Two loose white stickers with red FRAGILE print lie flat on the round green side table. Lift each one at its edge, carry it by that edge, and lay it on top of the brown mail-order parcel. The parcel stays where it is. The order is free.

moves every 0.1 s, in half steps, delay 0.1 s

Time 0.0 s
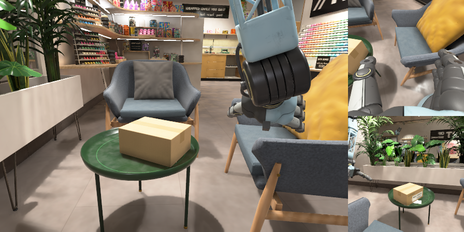C516 R568539393535546581593493464152t500408676i530590678m500590678r470590678e510396330

hold
Rt500498499i500503499m500503499r500503499
Rt500490494i500510495m500510495r500510495
Rt500481487i500520488m500520488r500520488
Rt500475482i500524484m500524484r500524484
Rt500479484i500520486m500520486r500520486
R500500500t500487489
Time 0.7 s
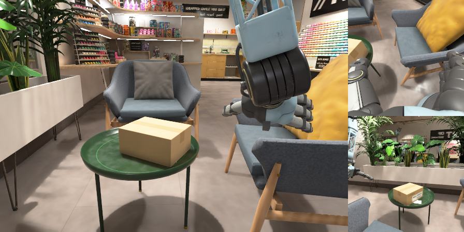C516 R568539393535546581593493463152t500390664i530611666m500611666r470611666e510396330

hold
hold
R498494503498498499500
R481470517492488498500
R464442534484478495500
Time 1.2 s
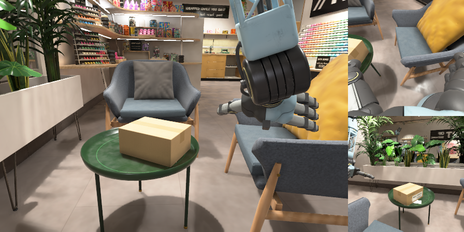C516 R567538393534547581593492465152t500381656i530618660m500618660r470618660e511396330

R454426543480474495500e546388490
R452422546480472495500
R448422546481470493500
R448424549479470492500
R446424552478470494500
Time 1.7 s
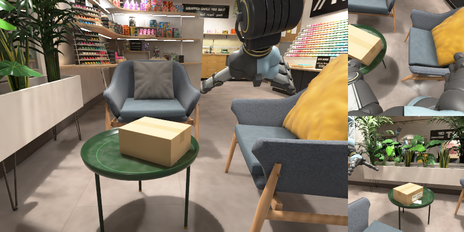C516 R553518406515562577598482495152t500381656i530618660m500618660r470618660e527362329

R442424552480470495500
R440428555480470495500
R436434558478468494500
R434440561478468494500
R432444564478470494500
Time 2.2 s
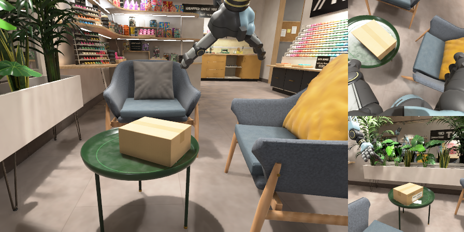C516 R537501419500575567595478524152t500381656i530618660m500618660r470618660e543344329

R427450566478470494500
R424454567478468494500
R426462568478468494500
R425468569478470494500
R422476570478470494500
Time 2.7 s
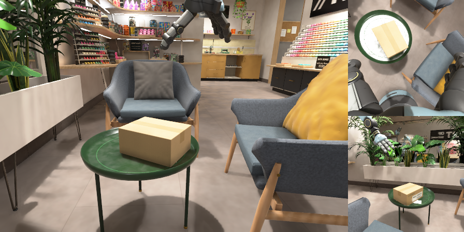C516 R515489439488588546580481557152t500381656i530618660m500618660r470618660e546343331

R419480571477470496500
R421486572477470496500
R422492570478470494500
R427500566480472495500
R430504561481474496500
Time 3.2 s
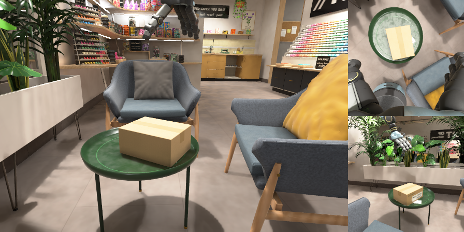C516 R496486455485596525562490578152t500381656i530618660m500618660r470618660e543354345

R433504558483476497500
R438506554485478498500e484592567
R450506545487482499500e480590551
R472504523493490500500
hold
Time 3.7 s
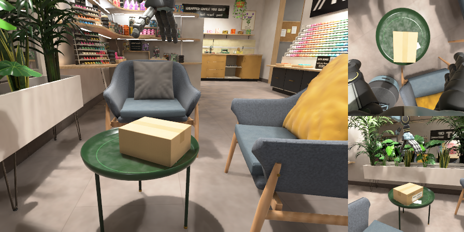C516 R481487469485599508545500589152t500381656i530618660m500618660r470618660e538377364

R499498497
hold
R498504499
R500506500
R500514500e500514500
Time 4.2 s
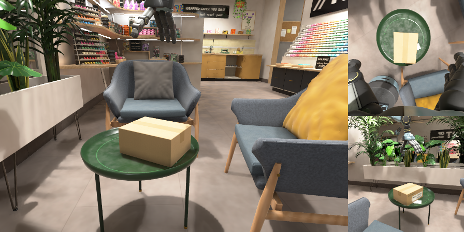C516 R480487469485598508545500589152t500381656i530618660m500618660r470618660e538379365

R500524500e501524498
R501532498e501534498
R500536500e500538500
R500546500e499544502
R500554500e499546502
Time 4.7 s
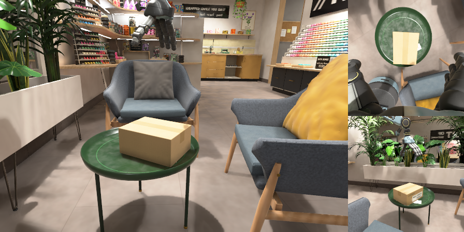C516 R480495469484598508545500589152t500381656i530618660m500618660r470618660e538385365

R500552500e499546502
R500542500e500542500
R500538500e500540500
R503538499e500540500
R500540500e500542500
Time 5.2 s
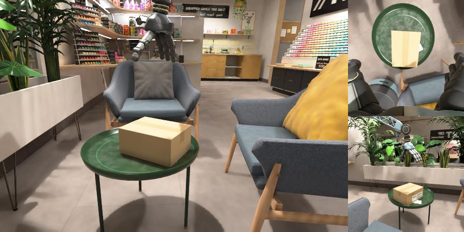C516 R480508469484598508545500589152t500381656i530618660m500618660r470618660e537397365

R500542500e500544500
R500544500e500544500
R500546500e500544500
R500542500e500542500
R500538500e500540500
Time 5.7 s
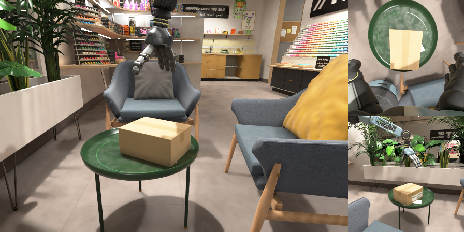C516 R480521469484598508545500589152t500381656i530618660m500618660r470618660e537411365

R500540500e500540500
R500540500e500540500
R500540500e500540500
R501536498e501540498
R500540500e501542498
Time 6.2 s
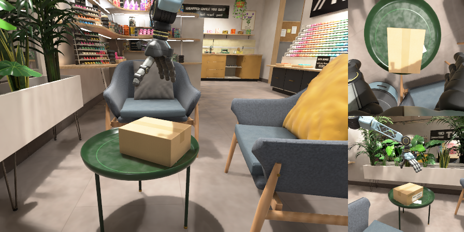C516 R480530469484598508545500589152t500381656i530618660m500618660r470618660e537420365

R500546500e500546500
R500546500e500546500
R500544500e500544500
R500542500e500542500
R500542500e500542500
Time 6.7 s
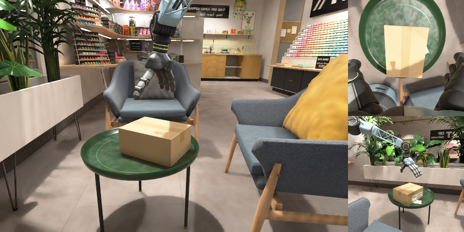C516 R480542469484598508545500589152t500381656i530618660m500618660r470618660e537432365

R500542500e500542500
R500540500e500540500
R502538501e500538500
R501534498e501536498
R501528498e502536497
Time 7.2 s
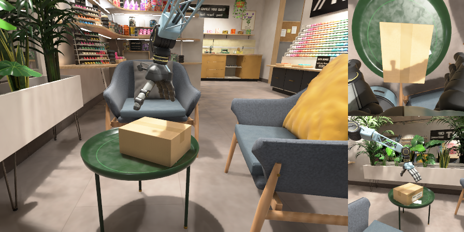C516 R480553469484598508545500589152t500381656i530618660m500618660r470618660e537443365

R500520500e501528498
R499512502e500516500
hold
hold
hold
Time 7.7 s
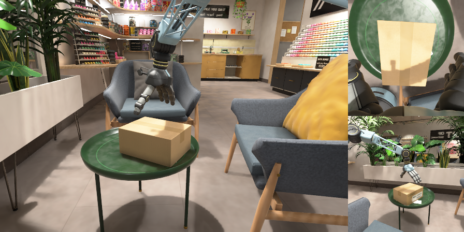C516 R480557469484598508545500589152t500381656i530618660m500618660r470618660e538448365

hold
R507536495
R514572492
R512596491
R509590493
R504580498
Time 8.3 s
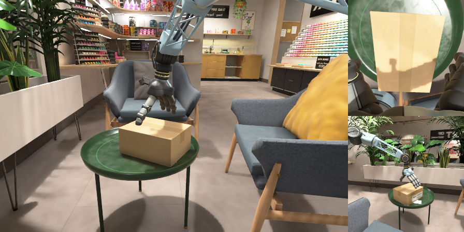C516 R482569467485599508545500589152t500381656i530618660m500618660r470618660e536452366

R503566499
R502546501
R500532500
R499522497
Rr500498502
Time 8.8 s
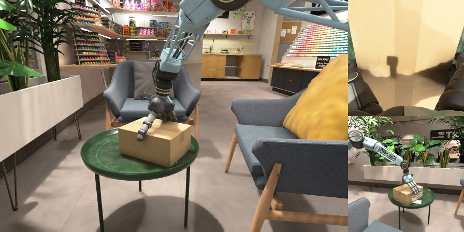C516 R483584467485598508545499589152t500379654i530618660m500619660r470621659e534460368

Rt500502502r500497502
Rt500503502
R499514497t500503503r500495503
R499500497t500504503
R500488496r500496503
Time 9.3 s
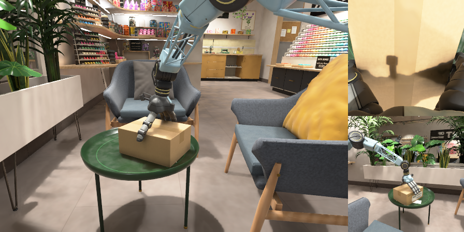C516 R483583467486599508545499589152t500379654i530618660m500619660r470619660e534460368

R499486497t500504504
Rt500503503
Rt500501501r500499500
hold
hold
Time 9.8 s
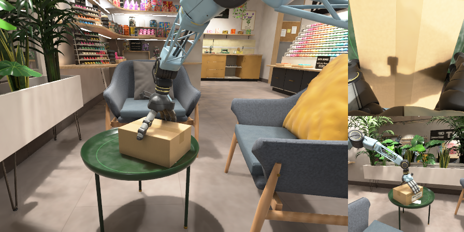C516 R483582467485598508545500589152t500382657i530618660m500619660r470617661e535458368

Rt500499499r500502499
hold
Rr500503498
Rt500499499r500501499
hold
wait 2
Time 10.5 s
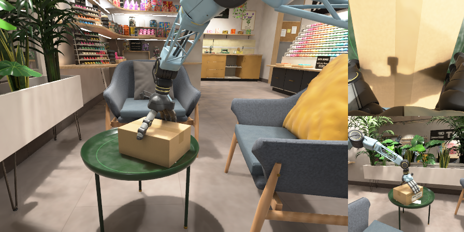C516 R483582467484598508545500589152t500380656i530618660m500619660r470617661e535458368

Rt500503503i500496502m500495502r500496502
Rt500507507i500492505m500492505r500492505
Rt500510509i500489507m500489507r500489507
R502500501t500500499i500488508m500489508r500501500
Ri500490507m500501499
Rt500514510i500499500m500498501r500495503
Rt500527517i500496501m500493503r500488507
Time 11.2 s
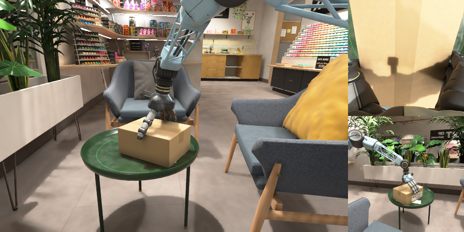C516 R483581467484598508545500589152t500382657i530608667m500610666r470615663e535458368

Rt500537520i500491504m500486507r500483509
Rt500534517i500488505m500486507
Ri500488506m500485507
Ri500488506
Rt500530515m500485508
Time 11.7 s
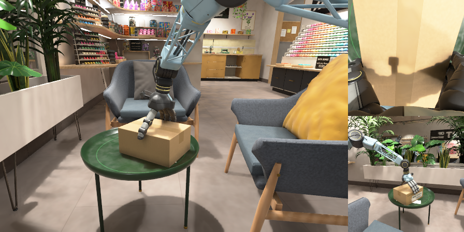C516 R483581467484598507545501589152t500388662i530609665m500610665r470611664e535458368

Ri500487507
R500504500
R500498500
R500494500
R502486501t500528514m500484508
R499474502
R497460501
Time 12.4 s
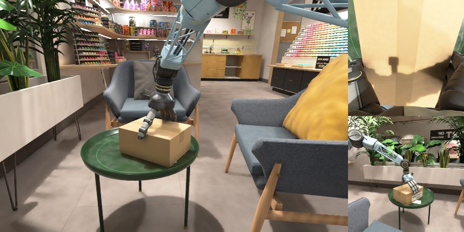C516 R483579467484599507545501589152t500388662i530609665m500609665r470611664e535457368

R489454498502504501500
R480452495500514500500
R470460492500524500500t500527514m500483509
R466474491501532498500
R466488491500536500500
